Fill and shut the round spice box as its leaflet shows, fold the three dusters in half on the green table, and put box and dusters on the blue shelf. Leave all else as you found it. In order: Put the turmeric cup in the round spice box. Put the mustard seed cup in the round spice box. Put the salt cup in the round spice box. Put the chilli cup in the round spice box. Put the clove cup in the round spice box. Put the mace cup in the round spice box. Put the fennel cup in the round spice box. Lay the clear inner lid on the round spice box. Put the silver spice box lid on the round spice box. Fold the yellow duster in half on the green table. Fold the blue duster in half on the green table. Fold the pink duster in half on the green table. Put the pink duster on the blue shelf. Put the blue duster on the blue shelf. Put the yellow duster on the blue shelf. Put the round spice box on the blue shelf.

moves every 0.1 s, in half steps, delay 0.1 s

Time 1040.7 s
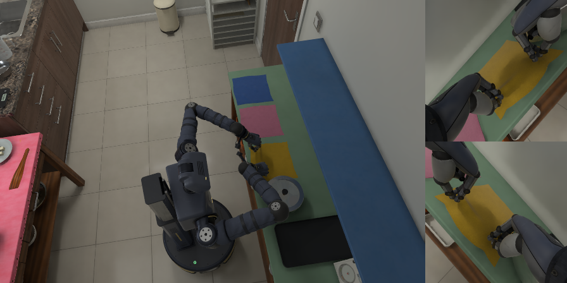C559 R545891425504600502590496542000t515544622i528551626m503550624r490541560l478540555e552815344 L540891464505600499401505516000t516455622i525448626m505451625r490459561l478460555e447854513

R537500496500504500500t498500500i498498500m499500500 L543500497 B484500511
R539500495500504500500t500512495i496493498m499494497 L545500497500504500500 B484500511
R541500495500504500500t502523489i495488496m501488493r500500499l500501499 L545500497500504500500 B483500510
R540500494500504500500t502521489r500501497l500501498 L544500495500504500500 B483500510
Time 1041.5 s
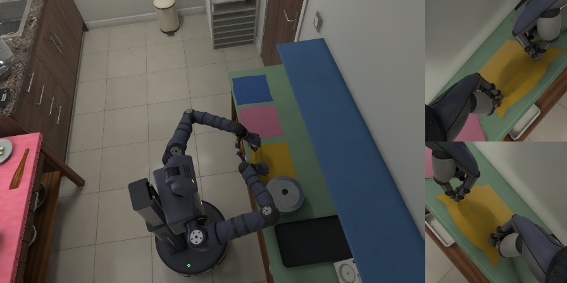C559 R545891426503600502590496543000t514548620i526547625m502549623r490543557l478542552e542817340 L540891465504600499401504516000t516455622i525448626m505451625r490459561l478460555e444859505

R537498494r500500501l501499501 L544498495501504499500 B484500510
R537500494500504500500t499494502m500502501r500499502l501499502 L543498494501504499500 B484500510
R537500494500504500500t499497501r500499503l501499503 L541500495499504499500e536498489 B485500510
R534500493500504500500t500508498i498496499m500496499 L539500495499504499500 B486500509
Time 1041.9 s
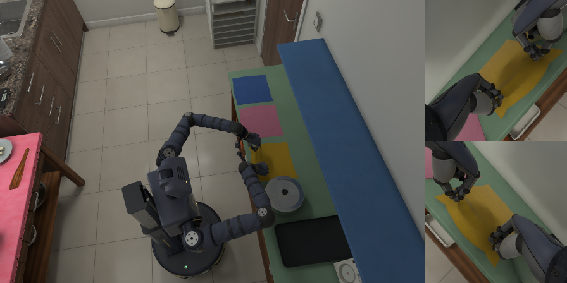C559 R546891425504600502591496542000t513542622i526549625m503552624r490542559l479541553e537818338 L540891464504600499401504516000t516455622i525448626m505451625r490459561l478460555e442860500

R533500495500504500500t502520492i496491496m500490495 L539500495500504500500 B487500508
R530500495500504500500t504525487i495488494m501487492r499501499l500500499 L537500494 B487500508
R529500493500504500500t503516492i497492496m501492495r499501497l500501498 L534498493501504499500 B488500507
R526500493t500503499i499499500m500497499 L530498495 B489500507
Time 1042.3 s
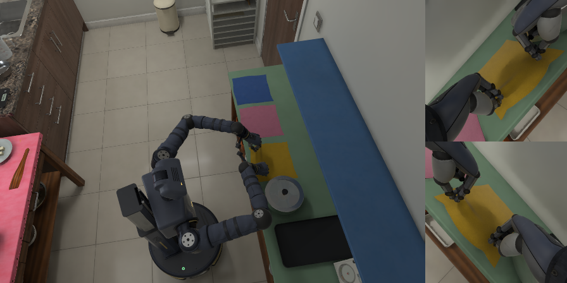C559 R546891425503600502591496542000t516553618i525545623m505548622r490542558l478541553e534819337 L540891464504600499401504516000t516455622i525448626m505451625r490459561l478460555e441860496

R524500494500502500500t497494503i500503501m499501501r500501498l500501498e500496494 L527500494500502500500 B490500506
R522500494500504500500t498489504i500504501m501504502r500501498l500501498 L524502494500502500500 B492500505
R517498495r501500500l501500500 L522500494 B493500504
R517500495500502500500r500499502l501499502 L519500497500502500500 B494500504
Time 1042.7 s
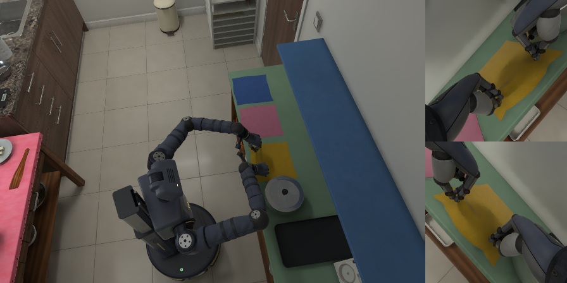C559 R546891424503600502591496541000t515550619i525548625m504547623r490543556l478542551e531819336 L541891463504600499401504516000t516455622i525448626m505451625r490459561l478460555e441860492

R512500495500502500500i501502501m500503502r500499503 L514500495500502500500 B495500503
R509500495t497492503r500499503l500499502 L512500495500502500500 B497500502
R507500496t497491502l500499502 L509500495 B498500501
R504500496500502500500t496491502i501502500m500503501 L507500496
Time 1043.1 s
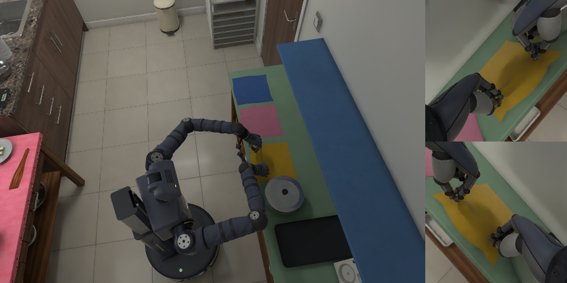C559 R546891424504600502591496541000t515550619i526549625m504547623r490542560l478540554e530819335 L541891463504600499402504517000t516455622i525448626m505451625r490459561l478460555e441860490

R502500496 L503500497500502500500
Ri502502501
Ri502503501 Li499502499
Rt495492502m499504502
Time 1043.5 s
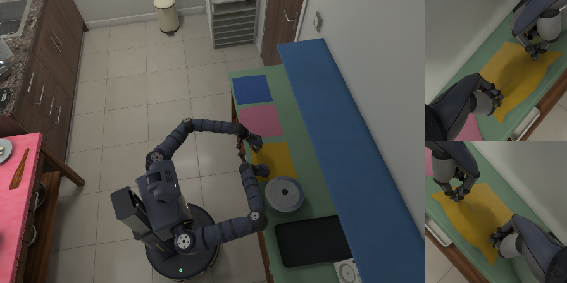C559 R547891423504600502591496540000t515549618i526548625m504547623r490541560l478540555e530819335 L542891462504600499402504518000t516455622i525448626m505451625r490459561l478460555e441860490

Rt495491502i501503501
hold
hold
Lt500501500i500499501
Ri499499500 Lt499513503i504486504m500492503r500500502l501501500
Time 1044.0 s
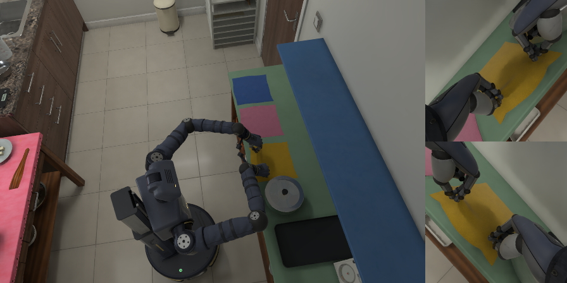C559 R547891423504600502591496540000t513544619i528552626m503550624r490541560l478540555e530819335 L542891462504600499402504518000t516455622i525447626m505451625r490459561l478460555e441860490

Rt497497501i498498499 Lt499530504i502468503m499474505r500502525l503505512
Lt499546502i500457499m500457504r498477555l501496539
Ri499499500 Lt500545497i496466497m499453498r496443556l496463551
Ri499500500 Lr498434531l490435533
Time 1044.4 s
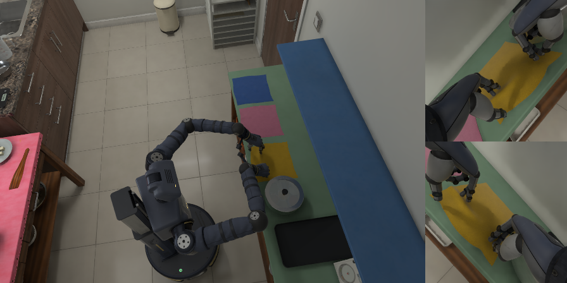C559 R547891423504600502591496540000t511541620i526550625m503551625r490541560l478540555e530819335 L542891462504600499402504518078t515500626i526405627m504408630r488437617l479455597e441860490

Ri499499500m501499500 Li496489497l493442506
Rt499500501i499499500 Lm500495498l497474495
Rt498501501 Lt500501500r500495499l500490495
Rt498502500i499499500m500498499r500500501
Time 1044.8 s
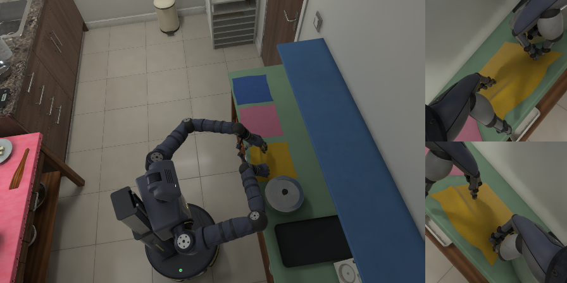C559 R547891423504600502591496540000t511542621i524549625m504551625r490541560l478540555e530819335 L542891462504600499402504518096t515513623i522396625m504393626r488394622l472399604e441860490

Rt499501499i500505501m500499499 Lm500501500
Rt497483504i502516504m499509502r500496508l500500502 Lm500501500
Rt498466504i502541503m500531504r499500533l503496520 Lt500499500
Rt500451501i499550499m500546502r496534557l500512546
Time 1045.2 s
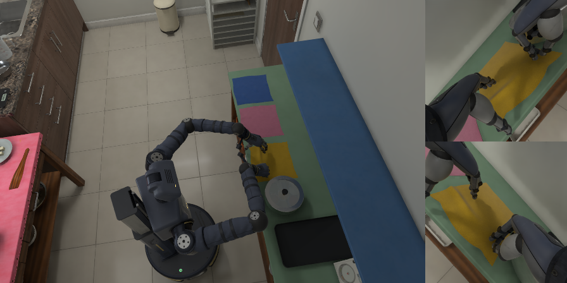C559 R547891423504600502591496540039t509518625i526574630m503572629r490537584l481536568e530819335 L542891462504600499402504518096t515512623i522396625m504394625r487393622l472396602e441860490

Rt503462498i496539496m500542498r496561550l493546549
Rt504479497r499557524l491564525
Rt503491498i498511497m500511497l494548501
Rr501513498l499521494
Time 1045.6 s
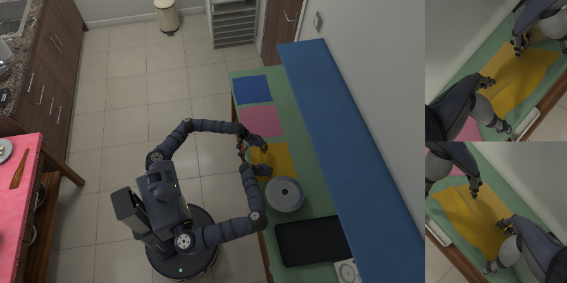C559 R547891423503600502591496540096t513489623i522604625m503605626r488598623l472596606e530819335 L542891462504600499402504518096t515512623i522396625m504394625r487393622l472396602e441860490

Rr500509499l501507497
Rt501500500
Rt501505501i500498500m500498500r500499500l500502499 Lt500496502i499502501m500502500r500502500l500501501
R504500502t501516502i500490501m501490500r500489500l500495503 L504500502t500484502i499510501m500510500r500510500l500507504
